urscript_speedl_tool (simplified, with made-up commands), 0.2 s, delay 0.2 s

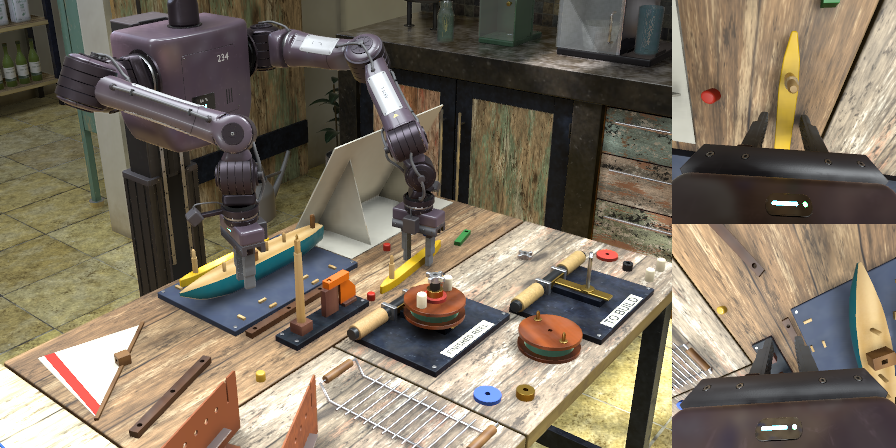R -192 743 1382, 0 100 0, -46 0 89, 30. L 164 859 1677, 0 100 0, 83 0 -56, 45. Base. Camera 1677, -1 42 91, 100 3 0

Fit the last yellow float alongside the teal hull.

right: speedl(in_tool([0.000, 0.000, 0.000, 0.00, 0.00, 0.00]), a=5)
right: rq_move(185)
left: speedl(in_tool([-0.003, 0.003, 0.000, 0.01, 0.01, 0.00]), a=5)
left: rq_move(242)
set_base([0.000, 0.000, 0.00])
